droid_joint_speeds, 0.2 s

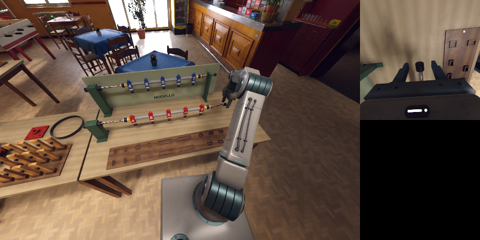R joints 29 54 10 65 -10 62 64, 656 -264 149, 0 0 -100, -99 -13 0, 60. Torso joints 538. Base. Camera 1 143 765, 65 -6 -76, -9 -100 0

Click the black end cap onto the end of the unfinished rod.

[-0.01, -0.05, 0.00, 0.00, 0.01, 0.05, 0.01, 0.46, 0.000, 0.000, 0.000, -0.01]
